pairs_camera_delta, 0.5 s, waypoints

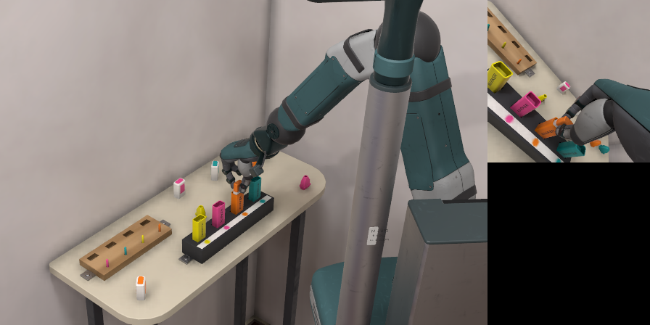R -11 49 1679, 2 76 65, -78 -40 49, 0, tips 15 36 125, 16 59 126, 7 44 69. Base. Camera 1083, 3 -83 -56

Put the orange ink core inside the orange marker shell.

position x=+0 y=+3 z=+2 rotation rx=+0.1 ry=+0.0 rz=+0.0 thumb thumb_x=+0 thumb_y=+2 thumb_z=+0 index index_x=+0 index_y=-2 index_z=+0 middle middle_x=+0 middle_y=+0 middle_z=+0 | base forward=+0 left=+0 turn_left=+0.0
